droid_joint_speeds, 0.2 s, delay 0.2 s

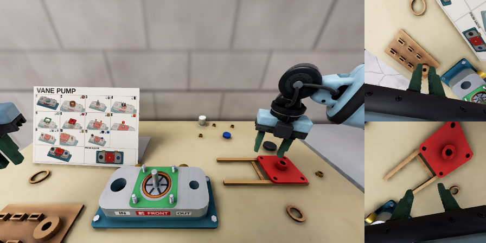R joints 143 47 -96 97 -76 96 -107, 534 -264 128, 0 0 -100, -40 -92 0, 52. L joints 148 70 -87 109 106 -111 -108, 441 386 185, 1 0 -100, 50 -87 0, 14. Torso joints 304. Base. Camera 236 0 408, 86 0 -51, 0 -100 0

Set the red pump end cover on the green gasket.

[-0.18, 0.22, -0.04, -0.21, -0.18, -0.11, -0.25, 0.53, 0.00, 0.01, 0.00, 0.00, 0.00, 0.00, -0.01, 0.87, 0.000, 0.000, 0.000, 0.00]
